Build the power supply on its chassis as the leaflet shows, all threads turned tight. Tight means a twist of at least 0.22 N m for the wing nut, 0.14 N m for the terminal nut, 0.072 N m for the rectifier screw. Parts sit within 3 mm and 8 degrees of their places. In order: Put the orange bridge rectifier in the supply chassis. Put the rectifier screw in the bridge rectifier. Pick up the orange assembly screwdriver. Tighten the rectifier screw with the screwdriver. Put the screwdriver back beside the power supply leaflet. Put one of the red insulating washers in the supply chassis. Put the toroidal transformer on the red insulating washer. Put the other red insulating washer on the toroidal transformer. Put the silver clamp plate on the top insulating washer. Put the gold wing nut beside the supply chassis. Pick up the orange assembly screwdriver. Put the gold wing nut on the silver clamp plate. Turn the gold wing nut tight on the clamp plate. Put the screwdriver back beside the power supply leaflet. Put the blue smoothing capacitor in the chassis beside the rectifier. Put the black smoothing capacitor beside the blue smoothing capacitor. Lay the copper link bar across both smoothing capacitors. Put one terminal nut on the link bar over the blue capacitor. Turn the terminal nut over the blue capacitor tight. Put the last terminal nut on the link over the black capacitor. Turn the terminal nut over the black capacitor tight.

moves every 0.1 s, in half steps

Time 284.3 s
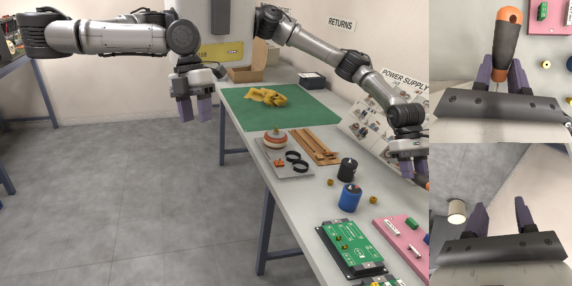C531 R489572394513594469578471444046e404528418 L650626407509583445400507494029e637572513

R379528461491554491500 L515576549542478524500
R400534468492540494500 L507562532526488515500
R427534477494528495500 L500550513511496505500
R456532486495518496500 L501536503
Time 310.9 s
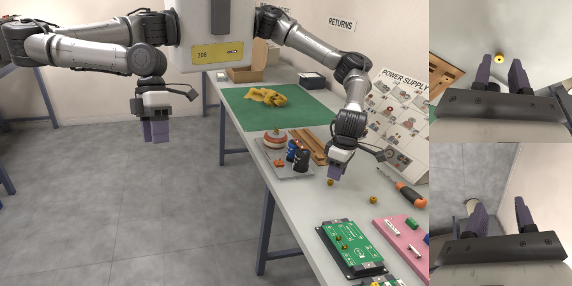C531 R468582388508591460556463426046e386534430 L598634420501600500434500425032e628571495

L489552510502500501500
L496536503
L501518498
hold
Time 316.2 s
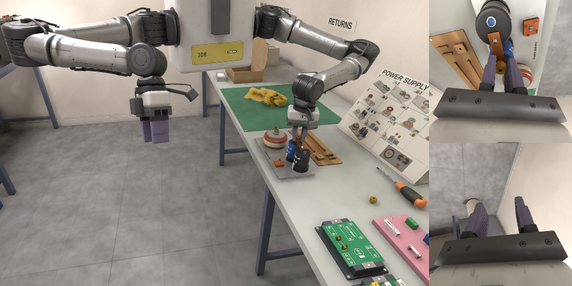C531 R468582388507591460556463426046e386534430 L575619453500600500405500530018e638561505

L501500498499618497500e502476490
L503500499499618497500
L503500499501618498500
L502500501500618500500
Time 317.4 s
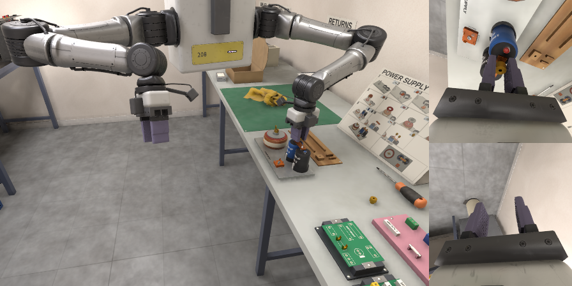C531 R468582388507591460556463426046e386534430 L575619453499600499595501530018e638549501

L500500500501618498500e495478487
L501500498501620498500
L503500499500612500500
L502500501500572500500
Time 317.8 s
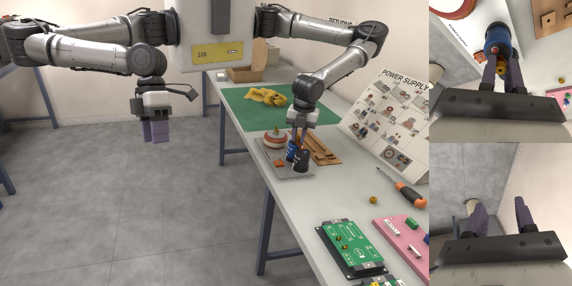C531 R468582388507591460556463426046e386534430 L575619453499600500587501451018e637545499

hold
hold
hold
L501500498500502500510
L501500498500502500505
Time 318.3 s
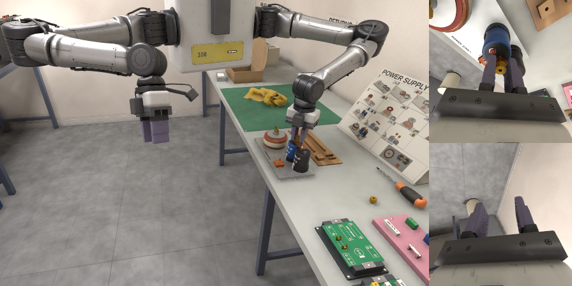C531 R468582388507591460556463426046e386534430 L575619453499600500580501440018e637545499

hold
hold
hold
hold
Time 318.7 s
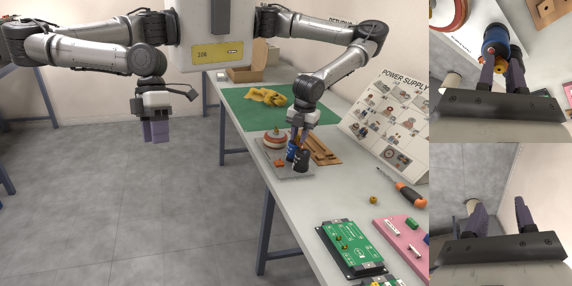C531 R468582388507591460556463426046e386534430 L575619453499600500580501440023e637545499

L500500500500474500500
L500500500500428500500
L499500502500394500500e500514504
L499502502500382500500
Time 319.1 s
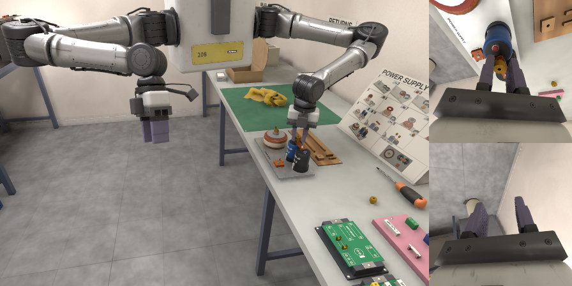C531 R468582388507591460556463426046e386534430 L575619453499600500598501478023e638546500

L500500500500380500500
L500500500500380500500
L500500500500380500500e498516504
L500500500500380500500
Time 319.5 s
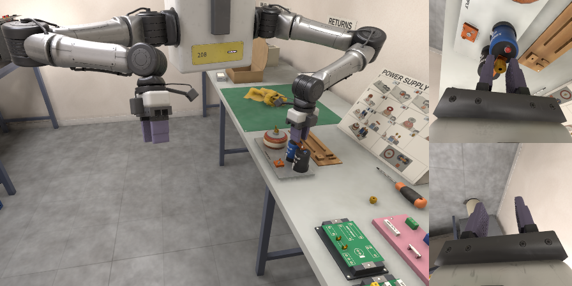C531 R468582388507591460556463426046e386534430 L575619453500600499581501559023e638550501

L500500500500380500500
L500500500500380500500
L500502500500380500500e499520506
L500500500500380500500
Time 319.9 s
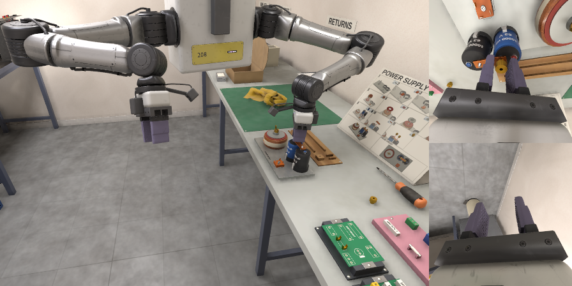C531 R468582388507591460556463426046e386534430 L575619453500600500509500600023e638554502

L500500500500380500500
L500500500500380500500e499516506
L500500500500380500500
L500500500500380500500
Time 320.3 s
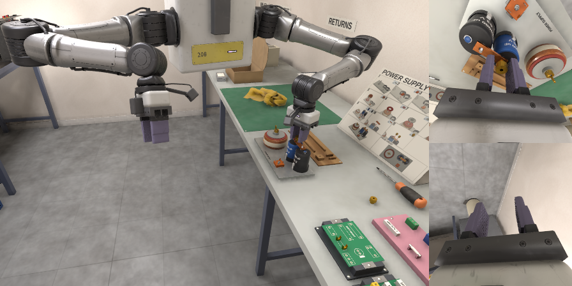C531 R468582388507591460556463426046e386534430 L575619453500600500431500572023e638558504

L500502500500380500500
L500500500500380500500e500518509
L500500500500380500500
L500500500500380500500
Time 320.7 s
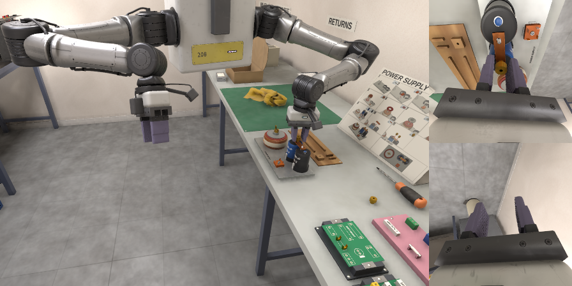C531 R468582388507591460556463426046e386534430 L575619453500600500400500496023e637562505

L500500500500380500500
L500500500500380500500e497518507
L500500500500380500500
L500500500500380500500
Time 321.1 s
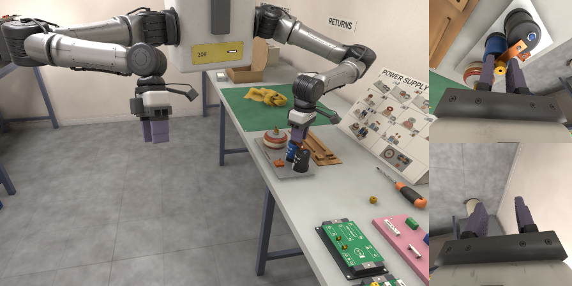C531 R468582388508591460556463426046e386534430 L576619453500600500437500422023e637567507

L499500502500404500500
L500500500500450500500
hold
hold
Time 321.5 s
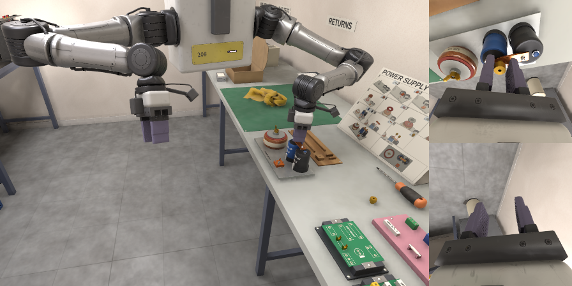C531 R468582388507591460556463426046e386534430 L576619453499600500476500403023e636570508

hold
L499500502500500500477
hold
L500500500
hold
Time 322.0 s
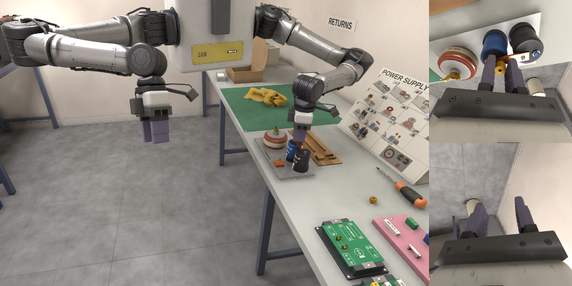C531 R468582388507591460556463426046e386534430 L575619453499600500476500403019e636570508

hold
hold
L500502500500526500500
L500502500500572500500e505482494
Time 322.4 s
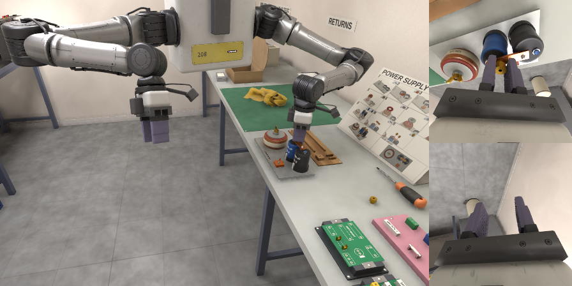C531 R468582388507591460556463426046e386534430 L575619453499600500464500407018e636569508

L500502500500606500500
L500502500501620498500
L500500500501620498500
L500500500500620500500e504476491
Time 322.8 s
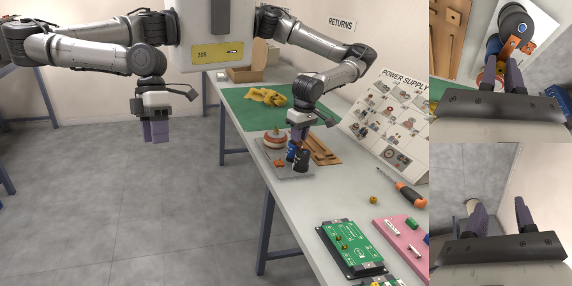C531 R468582388507591460556463426046e386534430 L575619453500600500407500464018e637565506

L502500501500620500500
L502500501500620500500
L502502501500620500500
L502502501498622499500e502478492
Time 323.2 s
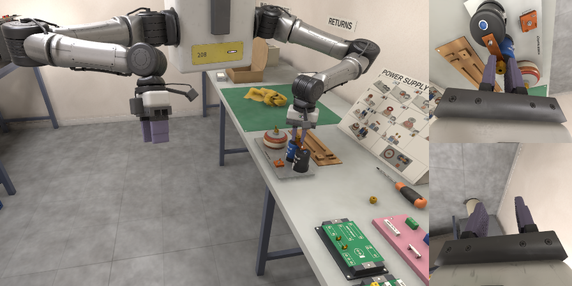C531 R468582388507591460556463426046e386534430 L575619453500600500411500546018e637561505

L502502501498620499500
L502502501501620498500
L503502499501620498500
L503502499500622500500e502476492
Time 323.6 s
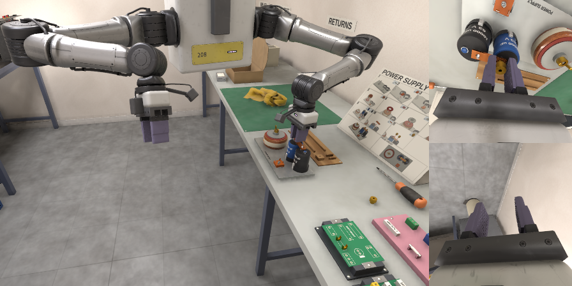C531 R468582388507591460556463426046e386534430 L575619453500600500477500597018e638557503

L503502499498620499500
L502502501498620499500
L502502501500620500500
L502502501500622500500e498478490
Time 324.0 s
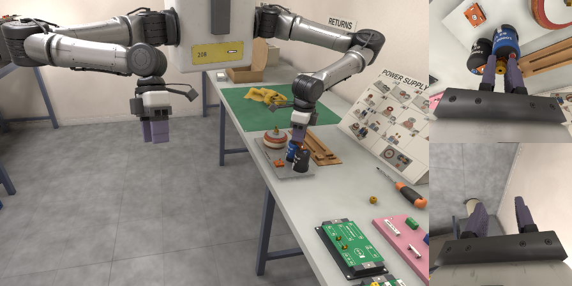C531 R468582388507591460556463426046e386534430 L575619453500600500558501581018e638552502

L500502500500622500500
L500502500500620500500
L500502500501620498500
L500502500501620498500
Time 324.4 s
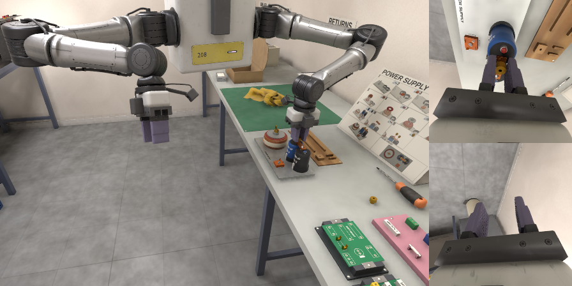C531 R468582388507591460556463426046e386534430 L575619453499600500600501509018e638548500

L500502500500620500500e496480489
L502502501500620500500
L502502501498596499500
L500500500498550499500
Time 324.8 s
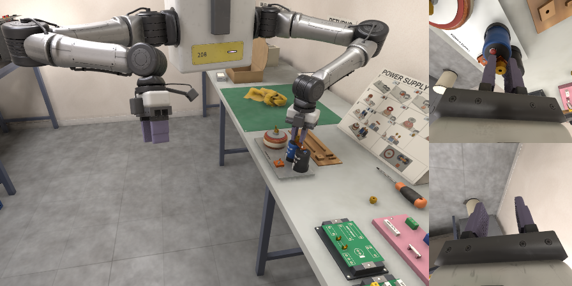C531 R468582388507591460556463426046e386534430 L575619453499600500580501440018e638545499

hold
hold
L501500498500500500510
L501500498500500500505
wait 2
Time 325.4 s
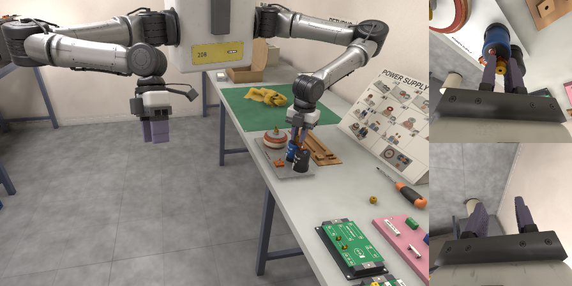C531 R468582388507591460556463426046e386534430 L575619453499600500579501439021e637544499

hold
hold
L500500500500492500500
L500500500500452500500
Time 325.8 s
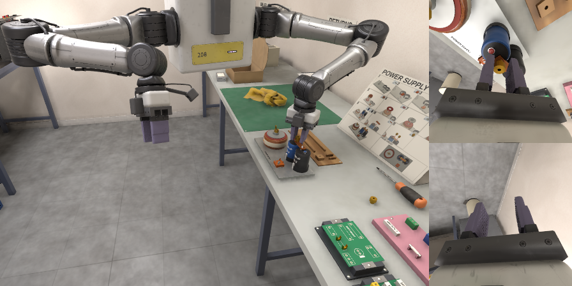C531 R468582388507591460556463426046e386534430 L575619453499600500580500440023e637545499

L500500500500408500500e499508502
L499502502500384500500
L500502500500380500500
L500502500502378501500
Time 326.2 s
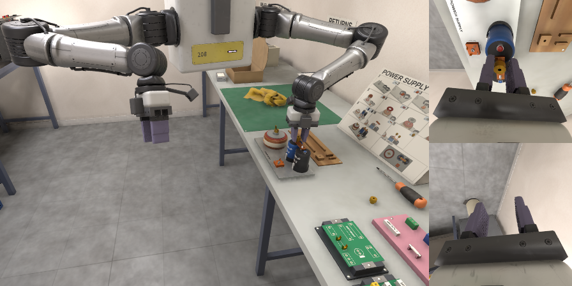C531 R468582388507591460556463426046e386534430 L575619453500600499600500509023e638547500

L500500500500378500500
L500498500500378500500
L500500500500380500500e498516504
L500500500500378500500
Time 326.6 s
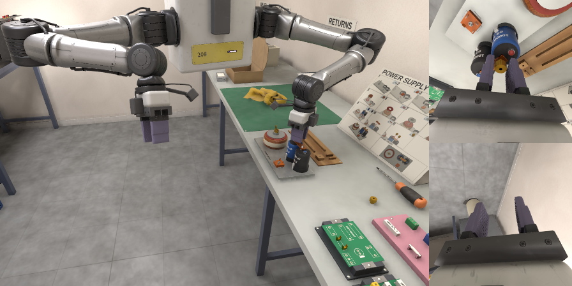C531 R468582388507591460556463426046e386534430 L575619453500600500558500581023e638552501

L500500500500378500500
L499500502500378500500
L500502500500378500500e499518506
L500500500500380500500
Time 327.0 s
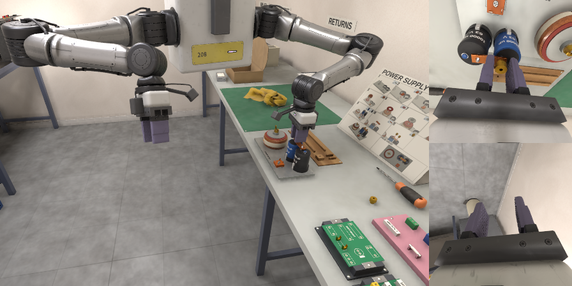C531 R468582388507591460556463426046e386534430 L575619453500600500476500597023e638556503

L501500498500380500500
L500500500500378500500
L500500500500378500500e497518505
L500500500500378500500
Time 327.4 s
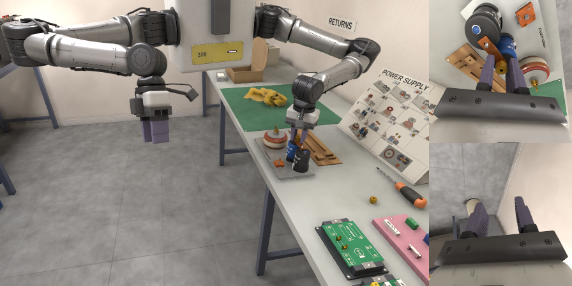C531 R468582388507591460556463426046e386534430 L575619453500600500411500545023e637560504

L500500500500380500500
L499500502500380500500
L500500500500378500500e497518507
L500500500500378500500
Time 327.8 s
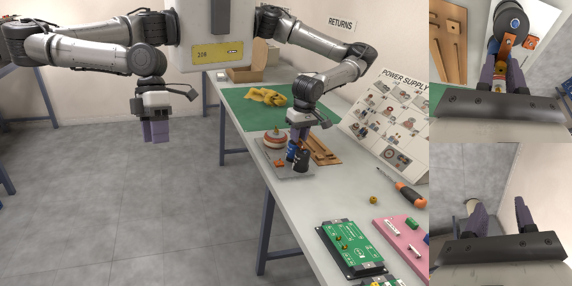C531 R468582388507591460556463426046e386534430 L575619453500600500408500462023e637564506

L500500500500380500500
L500500500500380500500
L500500500500388500500
L500500500500426500500e497508501
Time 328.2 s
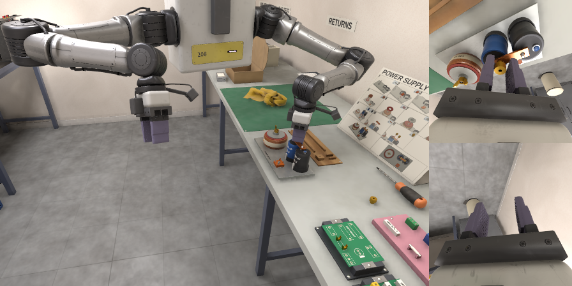C531 R468582388507591460556463426046e386534430 L575619453499600500467500406023e636569508

L498500499500470500500
L500500500
hold
L500500500500500500477
hold
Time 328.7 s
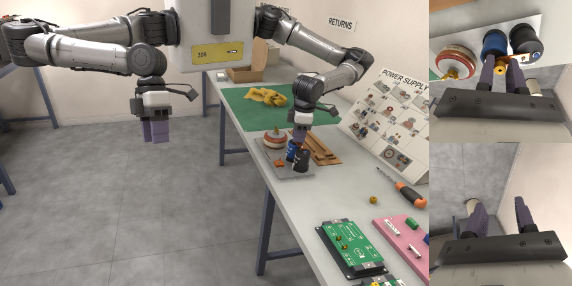C531 R468582388507591460556463426046e386534430 L575619453499600500480500402023e636569508

hold
hold
hold
hold
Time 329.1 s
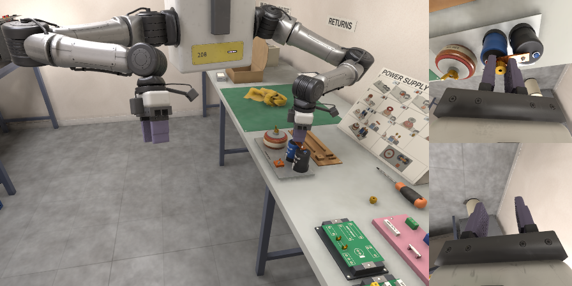C531 R468582388507591460556463426046e386534430 L575619453499600500480500402018e636569508

L500500500500508500500
L500500500500548500500
L500500500500592500500
L500500500500618500500
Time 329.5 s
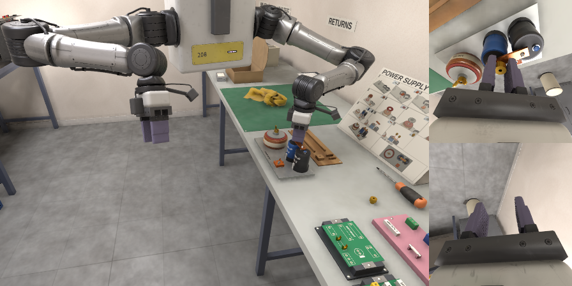C531 R468582388507591460556463426046e386534430 L575619453499600500450500413018e636568507

L502500501501620498500
L502500501501622498500e505472489
L500500500500622500500
L502500501500622500500
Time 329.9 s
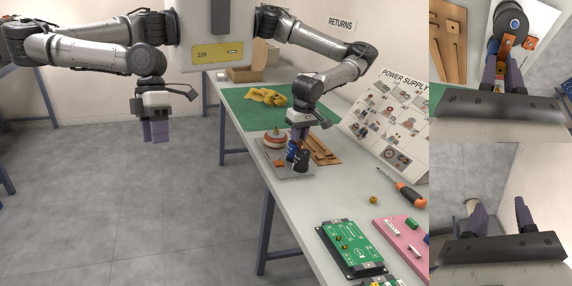C531 R468582388507591460556463426046e386534430 L575619453500600500402500482018e637563505

L502500501500622500500
L502500501498620499500
L502500501498622499500e502478492
L502500501499622497500
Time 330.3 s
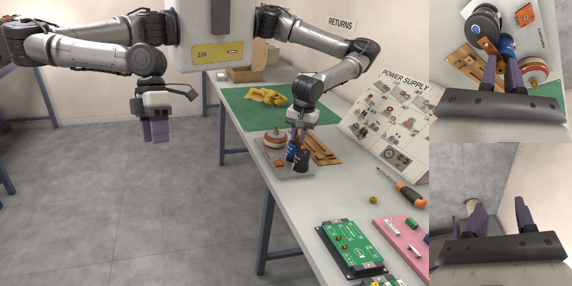C531 R468582388507591460556463426046e386534430 L575619453500600500422500563018e638559504

L503502499501622498500
L503502499500622500500e499476488
L503502499500622500500
L502502501498622499500
